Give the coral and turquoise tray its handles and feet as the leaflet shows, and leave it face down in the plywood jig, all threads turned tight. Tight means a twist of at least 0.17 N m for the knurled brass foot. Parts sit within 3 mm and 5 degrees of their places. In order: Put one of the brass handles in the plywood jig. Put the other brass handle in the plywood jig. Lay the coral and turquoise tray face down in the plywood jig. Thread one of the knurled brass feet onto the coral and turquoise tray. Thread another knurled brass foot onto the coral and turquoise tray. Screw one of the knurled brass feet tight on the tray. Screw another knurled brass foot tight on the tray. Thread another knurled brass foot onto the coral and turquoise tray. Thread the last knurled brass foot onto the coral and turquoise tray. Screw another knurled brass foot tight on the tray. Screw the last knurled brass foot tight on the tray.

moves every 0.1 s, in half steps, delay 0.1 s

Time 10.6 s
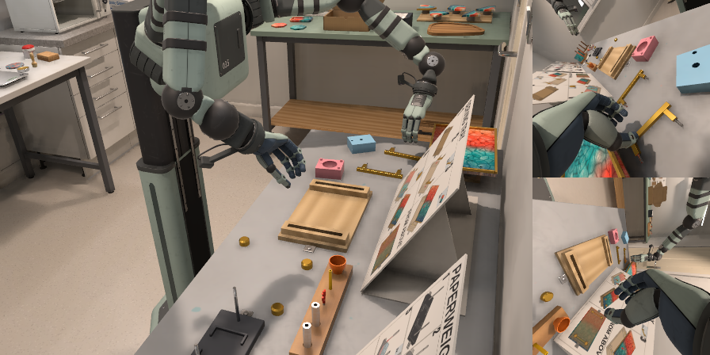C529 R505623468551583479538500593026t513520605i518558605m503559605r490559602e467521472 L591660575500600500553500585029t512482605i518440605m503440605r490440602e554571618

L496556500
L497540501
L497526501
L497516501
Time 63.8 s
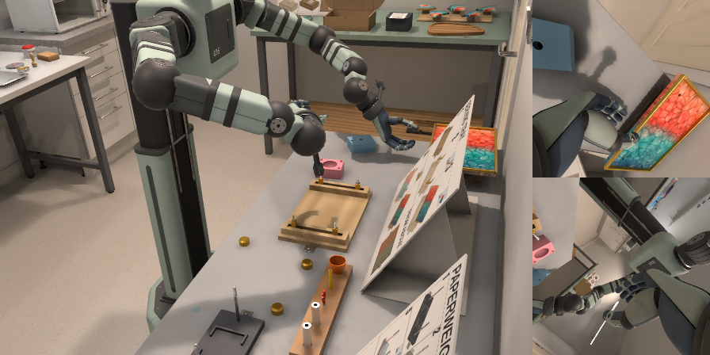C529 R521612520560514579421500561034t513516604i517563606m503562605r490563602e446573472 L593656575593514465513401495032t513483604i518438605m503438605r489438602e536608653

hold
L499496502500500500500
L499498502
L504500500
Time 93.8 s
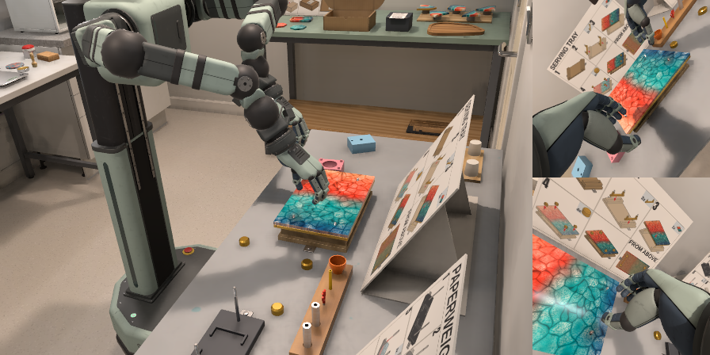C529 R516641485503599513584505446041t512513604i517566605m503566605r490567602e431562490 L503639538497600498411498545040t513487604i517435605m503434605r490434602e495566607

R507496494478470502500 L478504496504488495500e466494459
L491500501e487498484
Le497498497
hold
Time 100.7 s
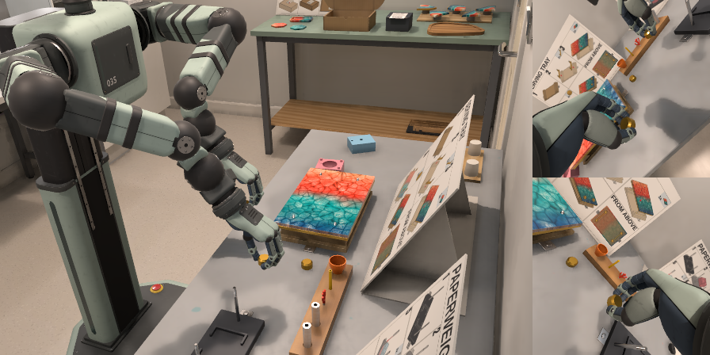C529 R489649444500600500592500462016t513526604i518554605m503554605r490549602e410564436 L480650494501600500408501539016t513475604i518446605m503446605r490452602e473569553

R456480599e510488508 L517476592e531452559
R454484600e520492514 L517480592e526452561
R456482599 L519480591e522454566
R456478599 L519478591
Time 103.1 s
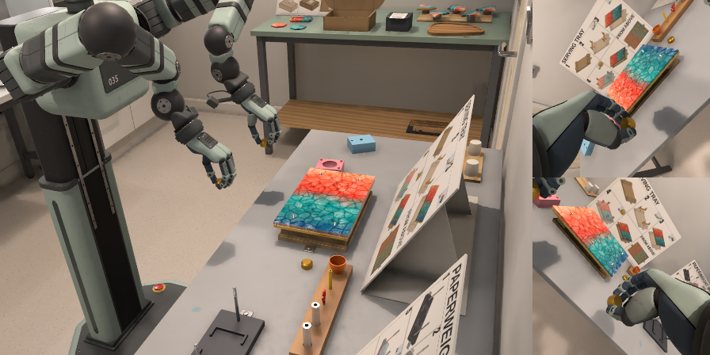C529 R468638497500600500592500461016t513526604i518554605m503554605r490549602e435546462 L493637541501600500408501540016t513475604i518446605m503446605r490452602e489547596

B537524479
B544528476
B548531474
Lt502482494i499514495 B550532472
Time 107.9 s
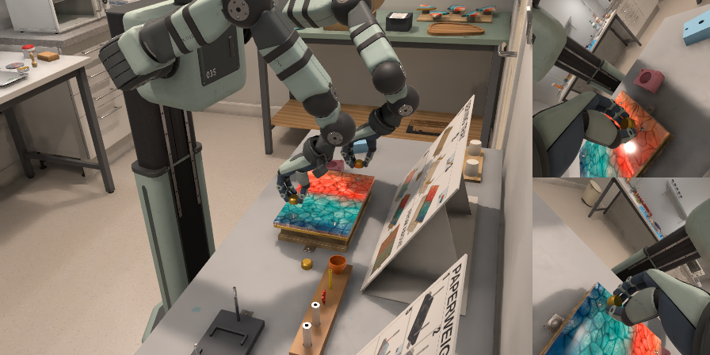C529 R506648490500600500412500548016t513525604i518554605m503554605r490549602e488542485 L548647526499600500588500452016t513476604i517446605m503447605r490452602e545562555

R496498499
R497498497
hold
R496500500
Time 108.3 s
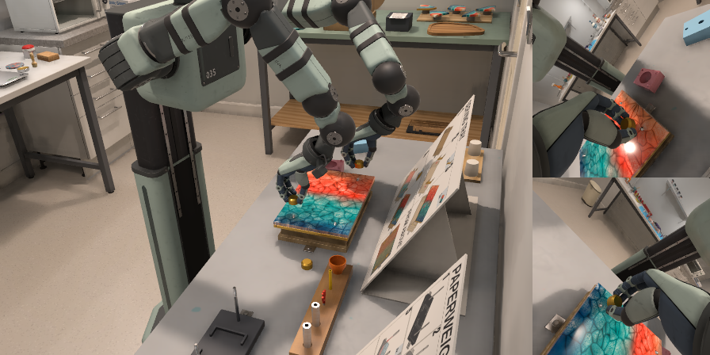C529 R506648489500600500412500548016t513525604i518554605m503554605r490549602e488542485 L548648526499600500588500452016t513476604i517446605m503447605r490452602e544562555

R496500500
hold
R497500501 L497502503
R496520500 L495520502
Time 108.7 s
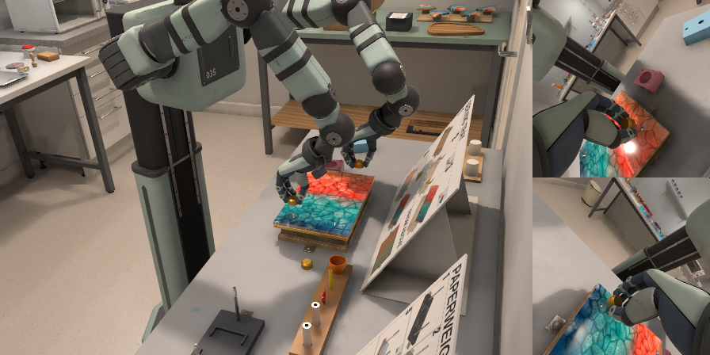C529 R506648489500600500412500548016t513525604i518554605m503554605r490549602e488542485 L548648526500600500588500452016t513476604i517446605m503447605r490452602e545562555

R496542500 L495542502
R496540500 L496540500
R498524499 L497524501
R498512499 L495512502
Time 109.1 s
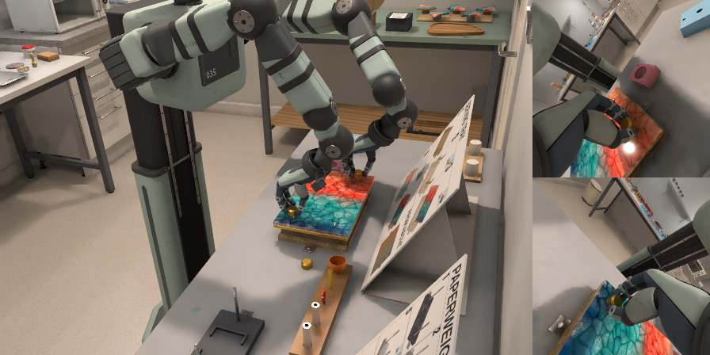C529 R506656488500600500412500548016t513525604i518554605m503554605r490549602e491548484 L548655526499600500588501452016t513476604i517446605m503447605r490452602e544567553

R497508503 L495508502
R497504503 L497504503
hold
hold
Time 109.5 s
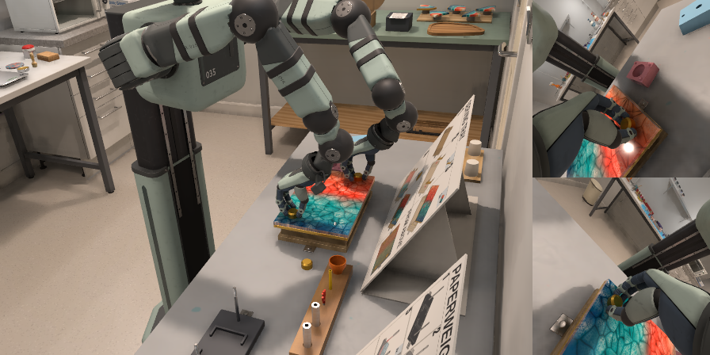C529 R506657489500600500412500548016t513525604i518553605m503553604r490549602e491549484 L548657526500600500588500452016t513476604i517447605m503447605r490452602e544568553

R497496501
R497492501
R498494499
hold
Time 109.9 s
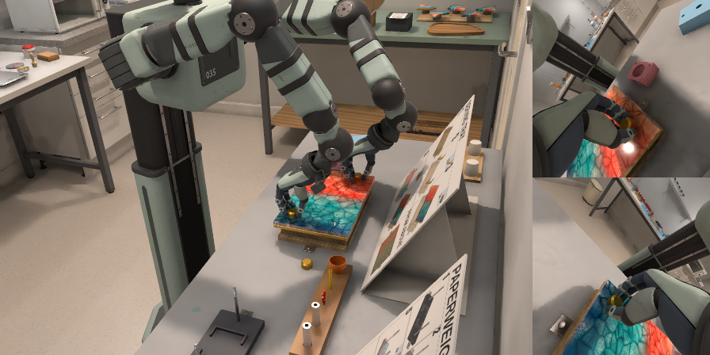C529 R505656488500600500412500548016t513525604i518554605m503554604r490549602e491548484 L548657526499600500588500452016t513476604i517447605m503447605r490452602e544568553

hold
R498502499
R498504499
R499506502
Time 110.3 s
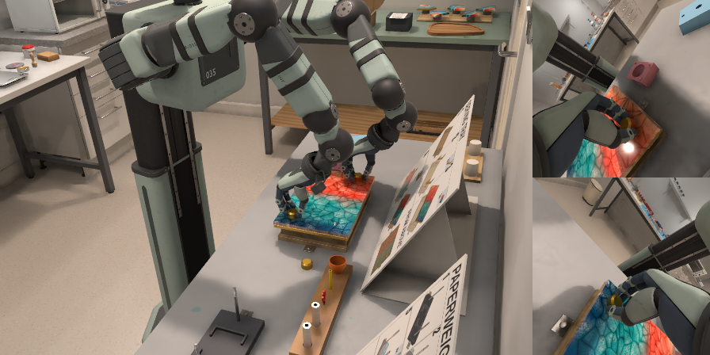C529 R505656488500600500412500548016t513525604i518554605m503554604r490549602e491549484 L548657526500600500588500452016t513475604i517447605m503447605r490452602e544568553

R499504502
hold
hold
R499496502
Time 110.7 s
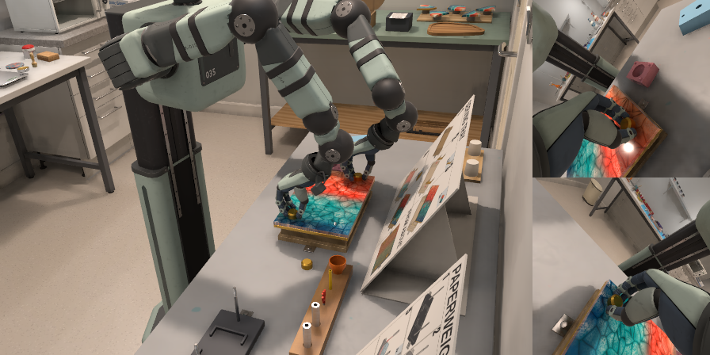C529 R505657488500600500412500548016t513525604i518554605m503553604r490549602e491549484 L548657526500600500588500452016t513476604i517447605m503447605r490452602e544568553

R499492502
R498494506
R496496509
hold
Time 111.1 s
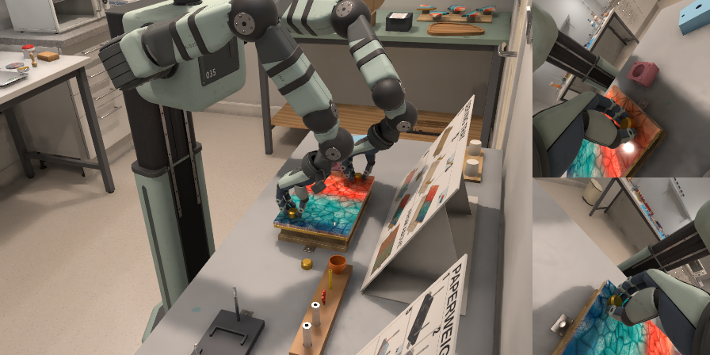C529 R505656489500600500412500548016t513525604i518554605m503554604r490549602e491548484 L548657526500600500588500452016t513475604i517447605m503447605r490452602e544568553

R497502501
R498506499
R499506502
R499504502
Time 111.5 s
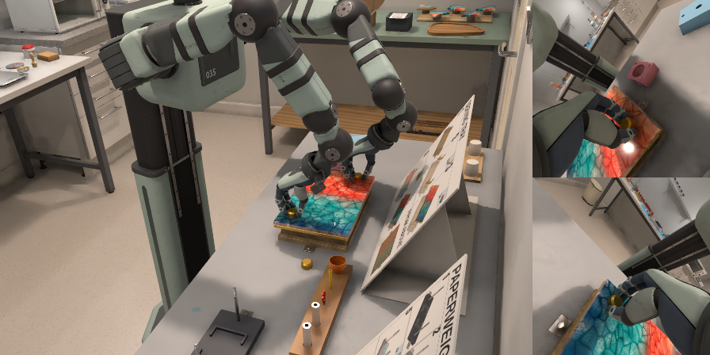C529 R505657489500600500412500548016t513525604i518554605m503554604r490549602e491549485 L548657526500600500588500452016t513475604i517447605m503447605r490452602e544568553

hold
hold
R499498502
R499492502
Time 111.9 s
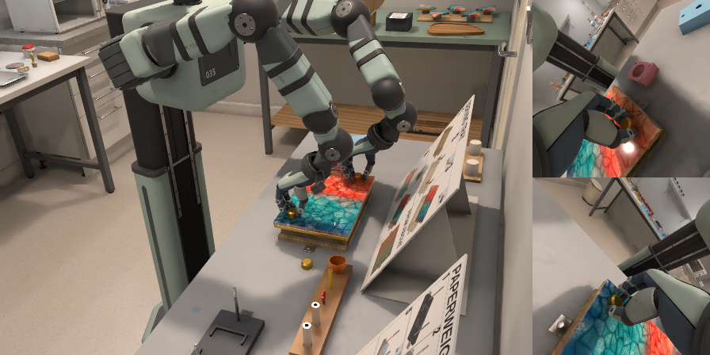C529 R505657489500600500412500548016t513525604i518554605m503554604r490549602e491549485 L548657526500600500588500452016t513476604i517447605m503447605r490452602e544568553

R501494498
R501496496
R501500498
R498502499
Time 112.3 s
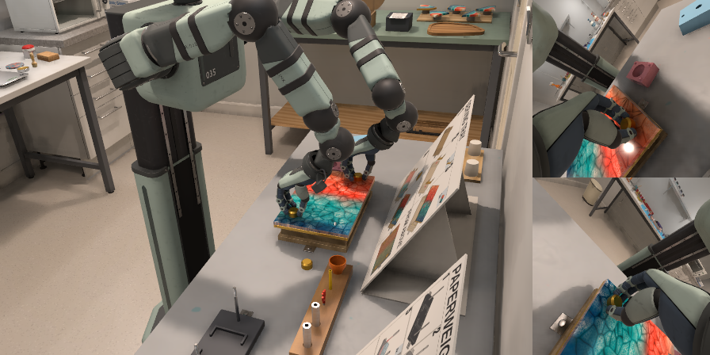C529 R506656488500600500412500548016t513525604i518554605m503554604r490549602e491548484 L548657526500600500588500452016t513475604i517447605m503447605r490452602e544568553

R497504501
R497506501
hold
hold
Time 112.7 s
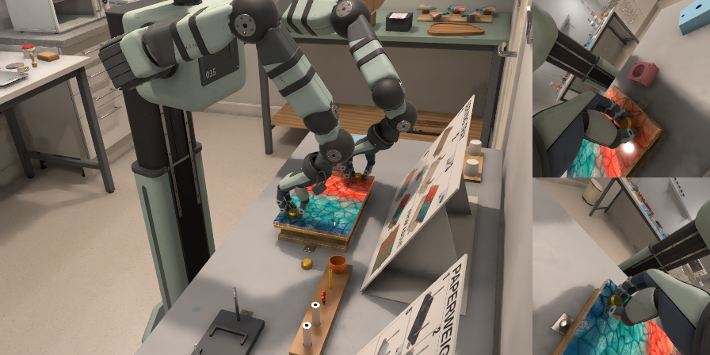C529 R506657488500600500412500548016t513525604i518554605m503553604r490549602e491549484 L548657526500600500588500452016t513476604i517447605m503447605r490452602e544568553

R499498502
R497492501
R495492502
R492496503
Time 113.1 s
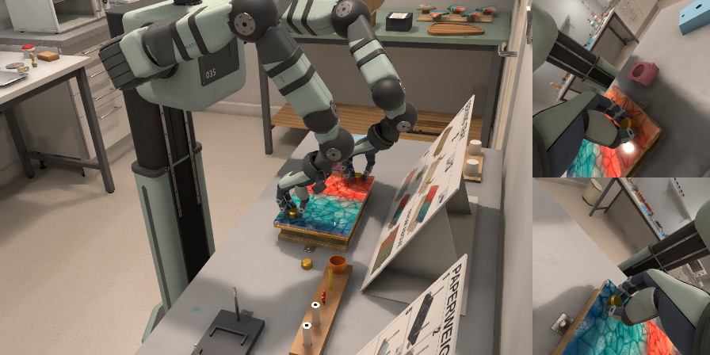C529 R506656488500600500412500548016t513525604i518554605m503554604r490549602e491548484 L548657526499600500588500452016t513475604i517447605m503447605r490452602e544568553

R494500504
R497502503
R497506501
R498506499
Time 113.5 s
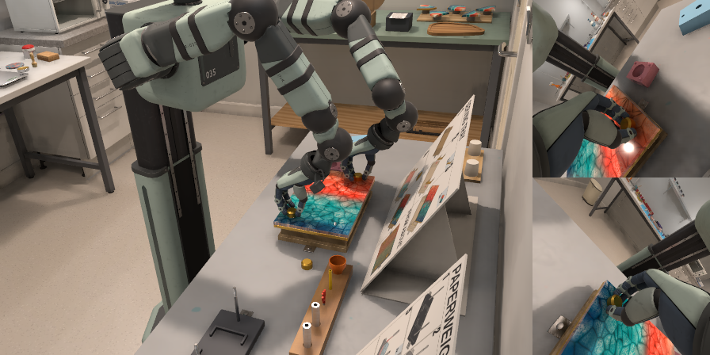C529 R505656489500600500412500548016t513525604i518554605m503554604r490549602e491548485 L548657526500600500588500452016t513475604i517447605m503447605r490452602e544568553

hold
R499502502
hold
hold
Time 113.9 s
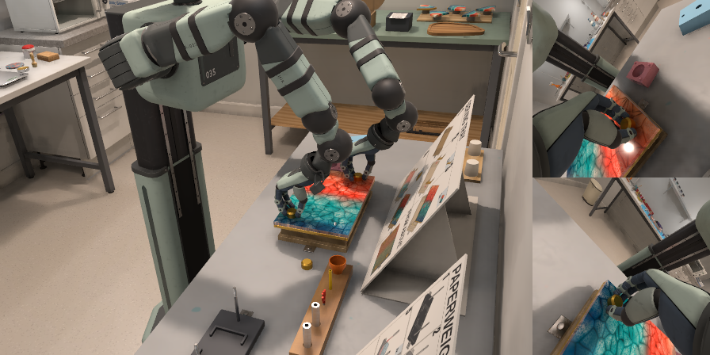C529 R505657489500600500412500548016t513525604i518554605m503554604r490549602e491549485 L548657526500600500588500452016t513476604i517447605m503447605r490452602e544568553

R500498500
R498492499
hold
R499496497
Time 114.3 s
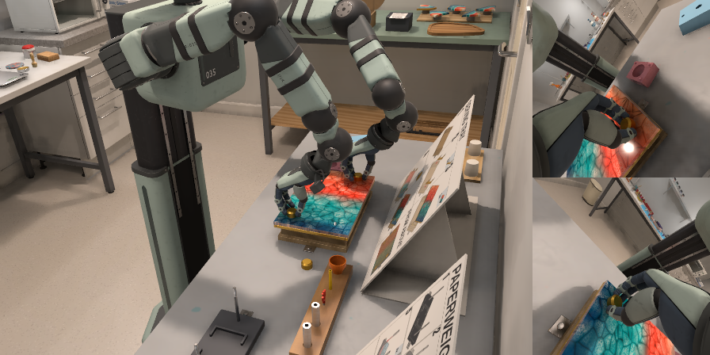C529 R505656489500600500412500548016t513525604i518554605m503554604r490549602e491548485 L548657526499600500588500452016t513475604i517447605m503447605r490452602e544568553

R498500499
R498502499
R499506502
R499506502
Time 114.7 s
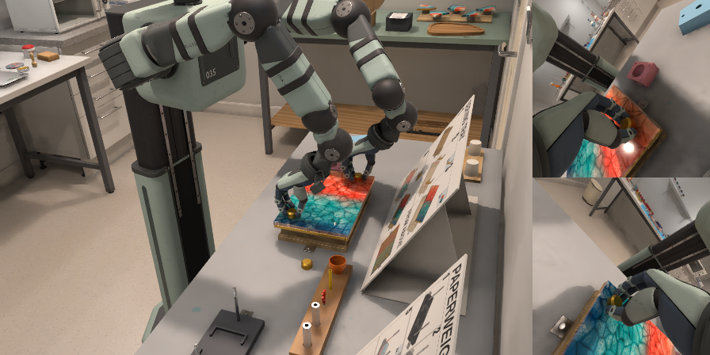C529 R505657488500600500412500548016t513525604i518554605m503554604r490549602e491549484 L548657526500600500588500452016t513475604i517447605m503447605r490452602e544568553

hold
Rt501519494i499488497
hold
hold
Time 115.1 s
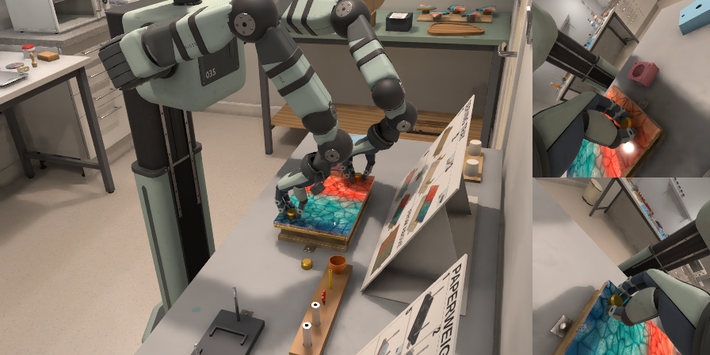C529 R505657488500600500412500548016t513525604i518554605m503554604r490549602e491549484 L548657526500600500588500452016t513476604i517447605m503447605r490452602e544568553

R499498502
R499492502
R500492504
R502496505
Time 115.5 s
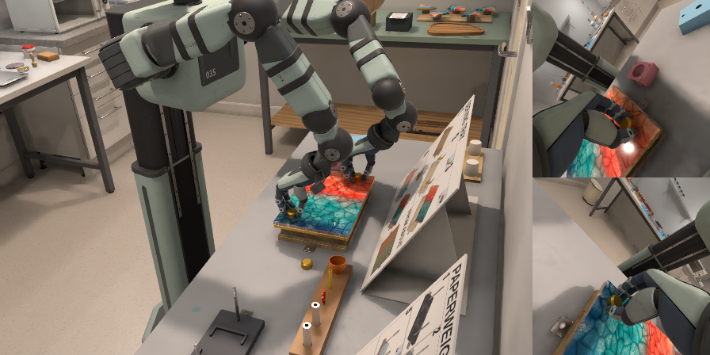C529 R505656488500600500412500548016t512525604i518554606m503554605r490549602e491548485 L548657526499600500588500452016t513475604i517447605m503447605r490452602e544568553

R503500503
R499504502 Lt502480493i500512496
R497506501
R497506501
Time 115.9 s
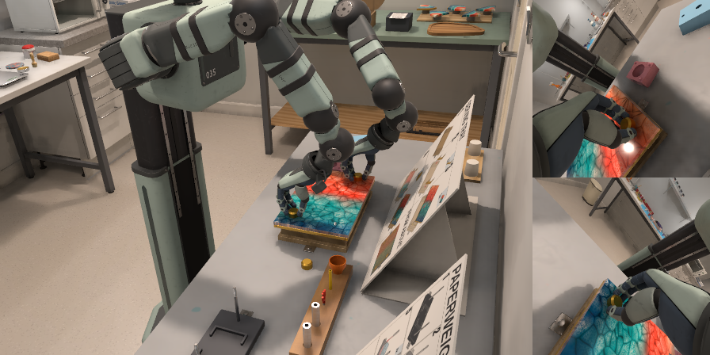C529 R506657489500600500412500548016t512525604i518554606m503554605r490549602e491549485 L548657526500600500588500452016t513475604i518447605m503447605r490452602e544568553

hold
hold
R497500501500542500500 L497500501500544500500
R495500502500586500500 L496500500498588499500
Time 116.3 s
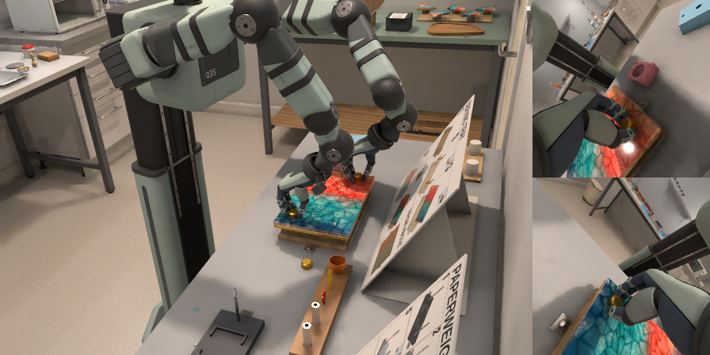C529 R506657489500600500414500551016t512525604i518554606m503554605r490549602e491549485 L548657527499600500586500449016t513475604i519447605m503447605r490452602e544568553

R493500497500604500500 L493498495499604497500
R494500500500604500500e420512389 L494500498501604498500
R496500505500604500500t505519493i500488495 L497500503500604500500
R497500507500604500500 L498500506497604501500e453470472
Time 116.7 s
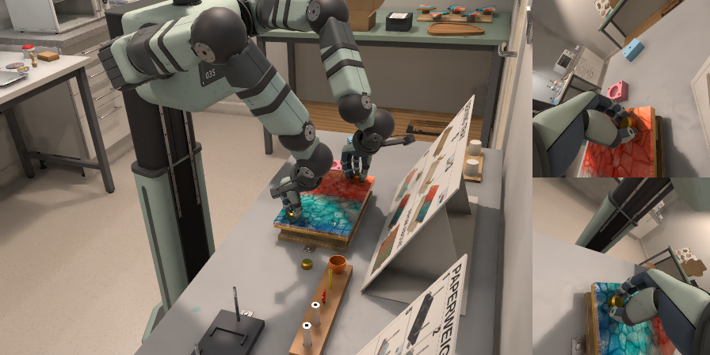C529 R505657489500600500484500599016t510525604i518553605m503554605r490549602e473551456 L548657526500600500516500401016t515475604i519446605m504447605r490452602e527560537

R498500506500604500500 L496502505497604501500e478478490
R498500506500604500500 L497502503498604499500e502486505
R498500506498604499500 L497500503500604500500e518488515
R498500506497602501500 L497500503500604500500e521486519
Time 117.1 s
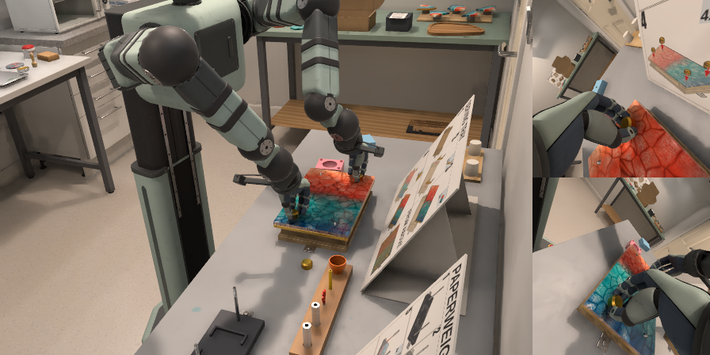C529 R505657489500600500559500580016t511525604i519553605m503554605r490549602e456554444 L548656525500600500441500419015t515475604i519446605m504448605r490452602e526555538

R500500506499602502500 L497502503497604501500e522484521
R498500506500602500500t506519493i498489496 L496500505497602501500e524480526
R498500506498588499500 L496500505497588501500t499481494
R498500506497572501500e542506518 L497500503497574501500
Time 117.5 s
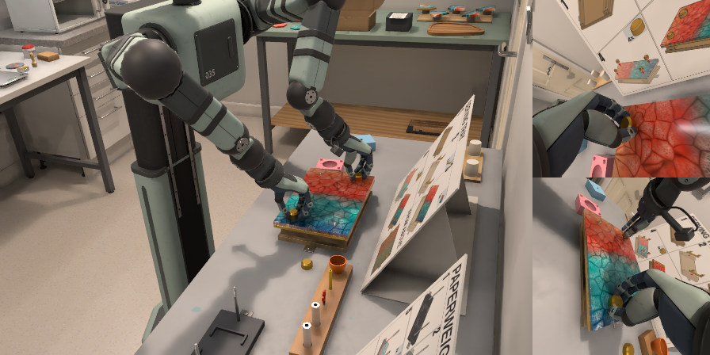C529 R506657490500600501598500520016t512526604i518554605m503554605r490549602e455557443 L548656525500600500402500480015t515475604i519446605m504447605r490452602e530550543

R498500506497564501500 L497500503497566501500
R498500506497558501500t505518494i499487496e577492546 L497500503498558499500
R498500506497550501500 L496500505498552499500
R498500506499546502500 L497500503499548502500
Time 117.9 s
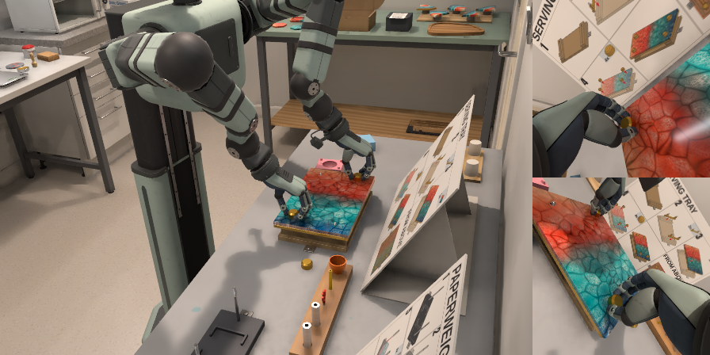C529 R506657490500600501598500479016t513526604i518555605m503554605r490549602e465556448 L548656525501600500402501520015t515475604i519446605m504447605r490452602e532547546

R500500504497546501500 L497502503499548502500t498482493
R500500504497550501500 L496502505499550502500
R500500504497556501500 L496500505499556502500
R501498503497562501500 L496500505499562502500
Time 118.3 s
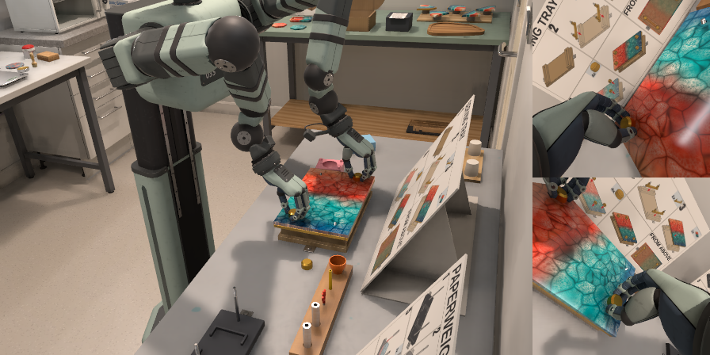C529 R506657490500600501581501441016t514526604i518554605m503554604r490549602e486556470 L547657526501600501420500560015t514474604i519446605m503447605r490452602e540543557

R501498503496564500500e548492595 L496500505497564501500
R499498502496568500500e536488591 L497500503497568503500
R499498502497574501500t502518494e522492566 L497500503497574501500
R500498500497580501500e514496548 L497498503497580501500
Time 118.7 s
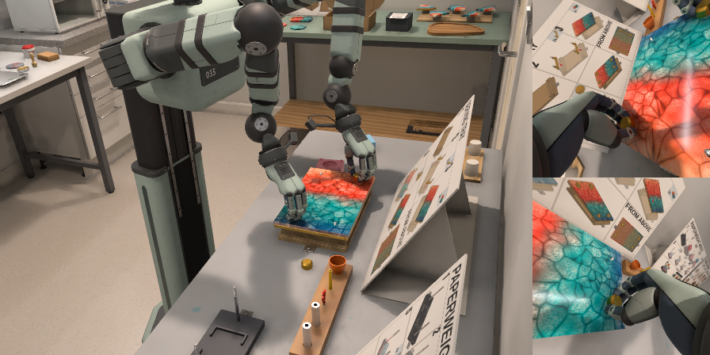C529 R506657490501600501541500409016t514525604i518554605m503554604r490549602e494554487 L547657526501600500459500591016t513474604i519446605m503446605r490452602e549544573

R501498498497590501500 L497498501499592502500
R499498497499600502500e508504529 L497500501499602502500
R498498499499604502500 L497500501499606502500
R498498499499604502500e505514508 L497498503499606502500
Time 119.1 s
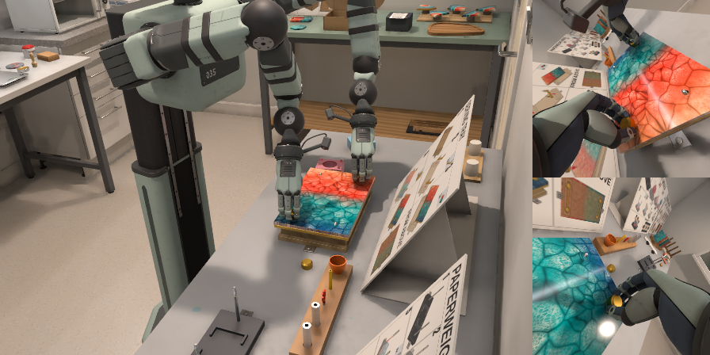C529 R507657489500600500470500405016t513525604i518554605m503554605r490549602e495555493 L548657526500600500531500595016t513474604i519446605m503446605r490452602e551546576

R496498499500604500500 L497498503500604500500
R496498499500604500500e501522485 L499498504498604499500
R496498499500604500500e498520478 L497498503500604500500
R496498500500604500500e493516467 L497498503500604500500
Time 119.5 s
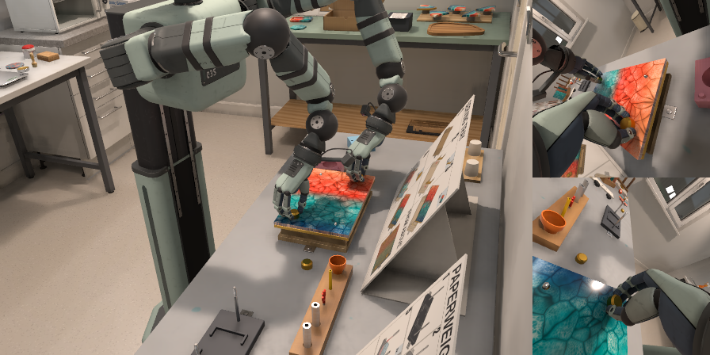C529 R507657489500600500411500455016t513525604i518554605m503554605r490549602e495559489 L548657526500600499589500545016t513475604i519446605m503446605r490452602e548552565

R496498500500604500500 L497498501500604500500
R494500500500602500500e474524426 L497498501500604500500
R494500500500602500500 L497498501502602501500
R494498500500588500500 L497498501502586501500
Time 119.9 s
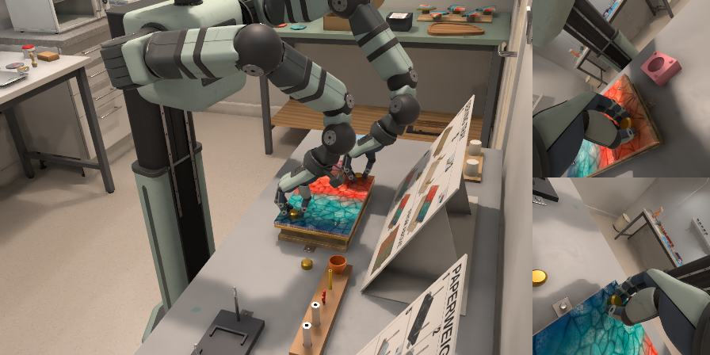C529 R506657489500600500405500531016t513525604i518554605m503554605r490549602e489564473 L548657526500600500595500468016t512475604i519447605m503446605r490452602e540558549

R494498500500548500500 L496498500500546500500t502482494
hold
hold
L498498506500500500500
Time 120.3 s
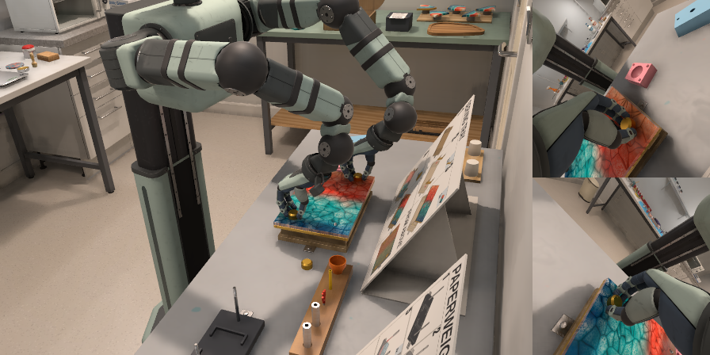C529 R506657489500600500414500551016t513525604i518553605m503554605r490549602e485566466 L548657526500600500586500449016t513476604i519447605m504447605r490452602e536560545

hold
R496498500500500500500 L497498501
R497498501t501512497i499493498m500496499 Lt501488497i499507498m500504499
R499498502500498500500t500502500i500499500m500499500 L497498501500498500500t500498500i500501500m500501500
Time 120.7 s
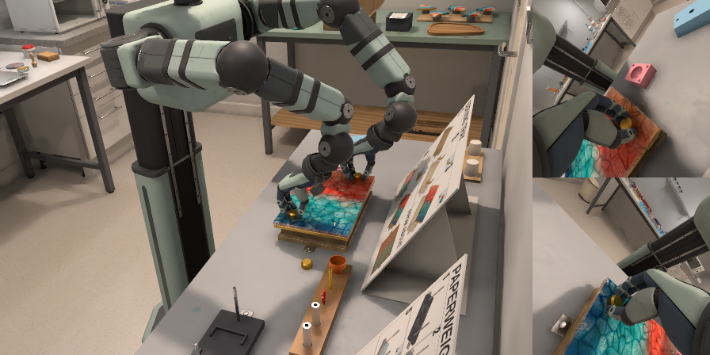C529 R506657489500600500414500551016t513525604i518554605m503554605r490549602e485566466 L548657526500600500586500449016t513476604i519447605m503447605r490452602e536560545

R501496503t500499500i500501500m500501500r500501500 L497496501t500501500i500499500m500499500r500499500
R501496503500498500500 L499496502500496500500
R499498502500494500500t501499500i500500499m500501500r500502500 L499498502500492500500t500500499i500499500m500499500r500498500
R497498501500486500500i500500499r500502500 L497498501500486500500t500500499m500499500r500498500
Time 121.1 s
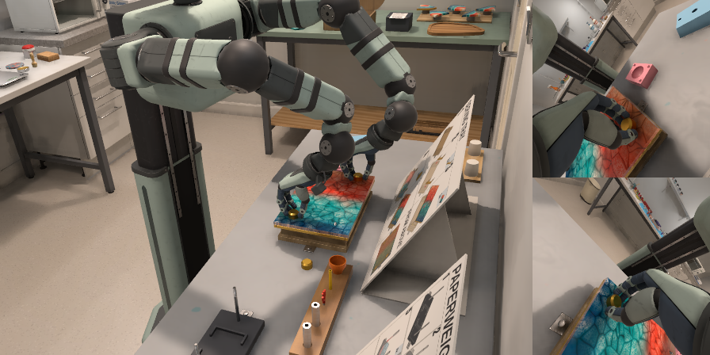C529 R506657489500600500412500548020t513523605i518556605m503555605r490550602e486565468 L548657526499600500588501452020t513478604i519445605m503445605r490451602e537560546

R499498502500468500500t500496500i500503500m500504500r500505500 L497498503500468500500t500504500i500496500m500496500r500495500
R501498503500434500500t500493499i500508500m500509499r500511500 L499498504501434498500t500508500i500492500m500492500r500490500
R501498503498408499500t499493500i500509500m501509500r500512500 L499500504501410498500i499492500m500492500r500490500
R500498504498400499500i500505500m501505500 L498500506498400499500r500491500
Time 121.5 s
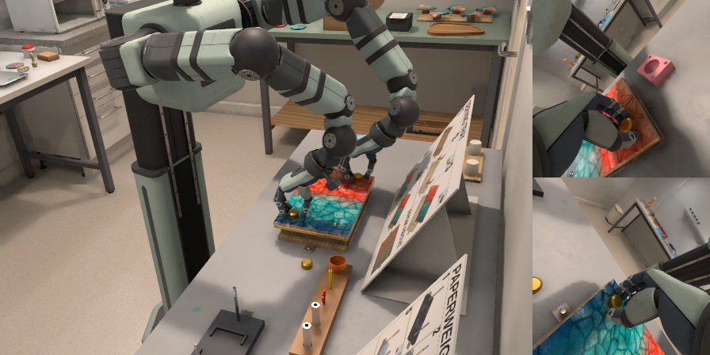C529 R507657489500600500400500505033t513517604i518562605m503563605r490560602e493561481 L548657526500600501600500495033t513484604i519438606m503439606r490442602e543557555

R499498504500398500500 L497498503498398499500t500501501r500494500
R497498501500398500500e512474564 L494496500500398500500r500496500e533472572
R496500500500398500500e506482541 L494498498502398501500t500499500
R497500501502400501500e501482526 L495498496501398498500
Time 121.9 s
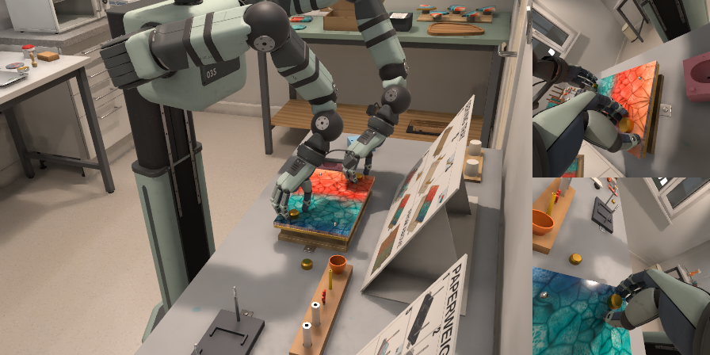C529 R507657489500600499426499433037t513515605i518564605m504564605r490564602e496555495 L548657527499600500574500567036t513485605i518436606m503436606r490436602e550550570

R497500501502400501500e498488510 L497498497501400498500
R497498501501398498500e497488503 L496498499501400498500
R497498501501398498500e496490494 L497498497501398498500
R497500501501400498500e496494483 L499500497501398498500
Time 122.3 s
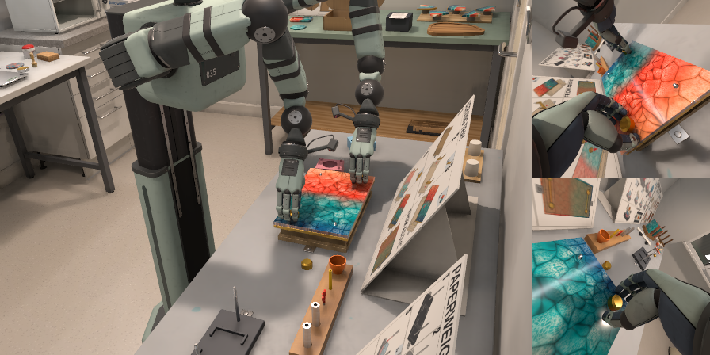C529 R507657490500600500494500400036t512515605i518564605m504564605r490564602e495552496 L547657526500600500507500600036t513485604i518436606m503436606r490436602e551545578

R497500503501404498500e493502463 L499500497500402500500
R496500500501416498500 L497500497500414500500
R496500500500426500500 L497500497503426499500
R497498501500432500500 L498498499503432499500
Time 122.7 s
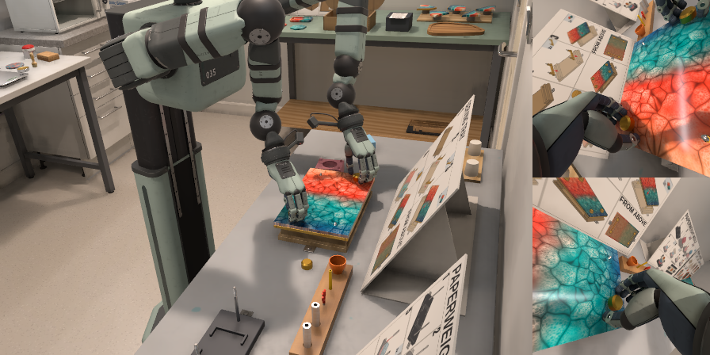C529 R506657490500600500556500417036t512515605i518564605m504564605r490564602e493551490 L547657526499600500444499583036t513485604i518436606m503436606r490436602e547544570

R497498501501438498500 L498498499501436498500
R496500500503442499500e471484440 L499500497501440498500
R496500500502442501500e460478429 L499500497503442499500
R496500500500446500500 L498498499503444499500
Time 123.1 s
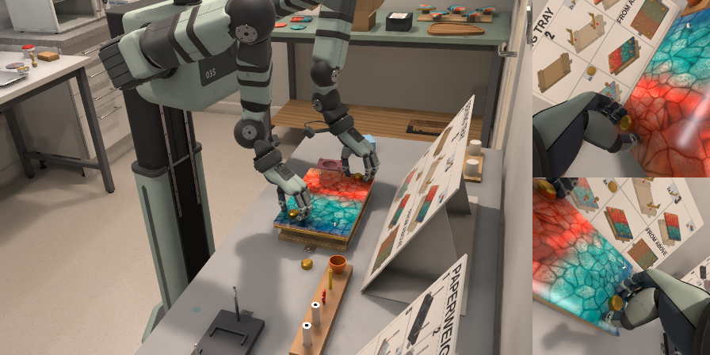C529 R506657490500600500584500446036t512515605i518564605m504564605r490564602e490548482 L547657526500600500416500555036t513485604i518436606m503436606r490436602e541544558

R497498501500450500500 L500498500501448498500
R497500501502452501500 L500500500501450498500
R497498501502452501500 L499500502501450498500
R497498501502446501500 L497500501502446501500
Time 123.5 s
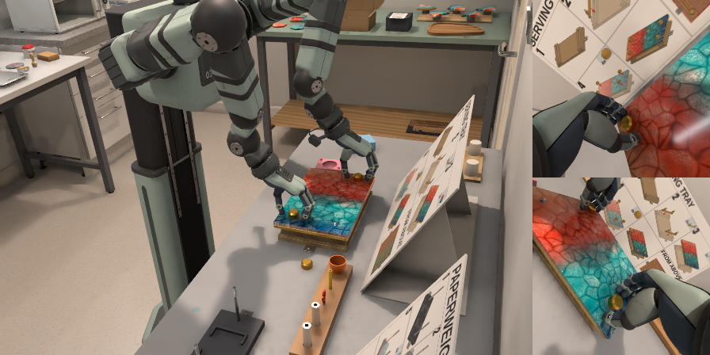C529 R506657490499600500599501485036t512515605i518564605m504564605r490564602e474547460 L547657526500600500401500514036t513485604i518436606m503436606r490436602e533548546

R499498504503436499500 L499500502502438501500
R499498502503430499500 L499500502501432498500
R499500502501418498500 L500500500501420498500
R499500502501404498500 L501500503502408501500
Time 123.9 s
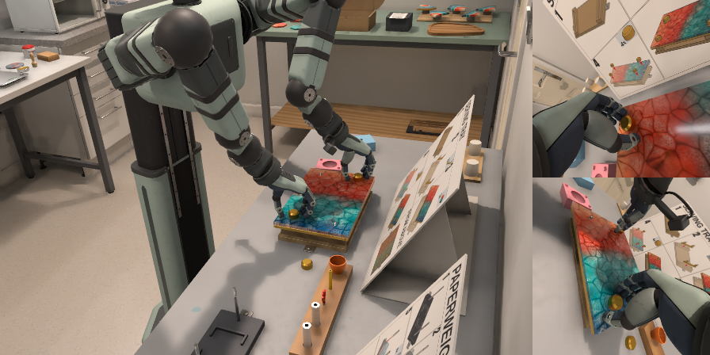C529 R505657490500600500593500537036t512515605i518564605m504564605r490564602e464548450 L548657525500600500408500462036t513485604i518436606m503436606r490436602e530552542

R500500500502398501500 L501500503502400501500
R500498500500398500500 L500500504503398499500e493538485
R498498499500398500500 L500500504500398500500e487532482
R497498501502398501500 L499498504500400500500e489530485
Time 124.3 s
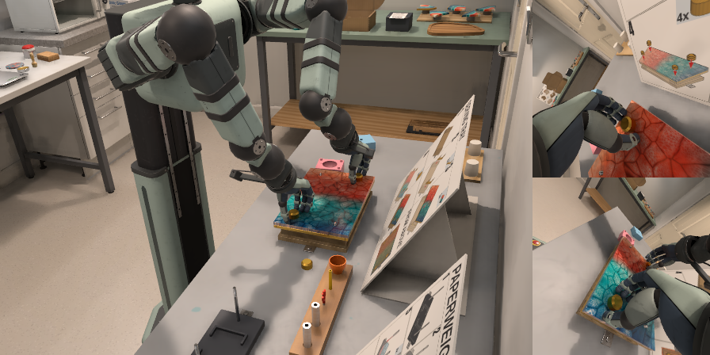C529 R506657489501600500540500592036t512515605i518564605m504564605r490564602e469547455 L548657526500600500460500408036t513485604i518436606m503436606r490436602e528560539

R497498501499398502500 L499498504502400501500e498532493
R499498502500398500500 L500498504502400501500e510532502
R501500503500398500500 L500498504500400500500
R501500503499398502500 L500498506500398500500e539524532
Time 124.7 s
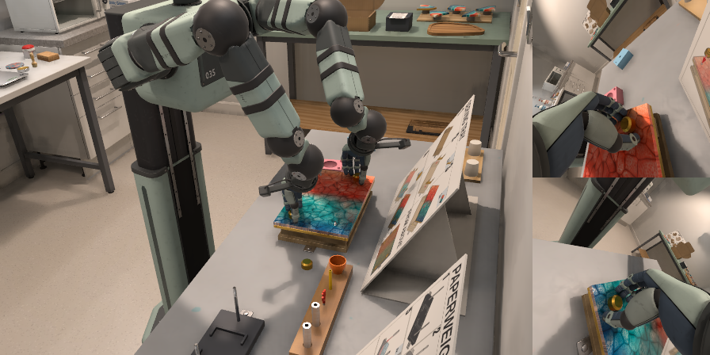C529 R505657489501600500464500593036t512515605i518564605m504564605r490564602e482548469 L548657525500600500535500406036t513485604i518436606m503436606r490436602e531566540

R501498503499398502500 L497500507502398501500
R500498504500400500500 L497498507502400501500e567516566
R499498504500430500500 L498498506500430500500
R499496502500472500500 L499496504500472500500
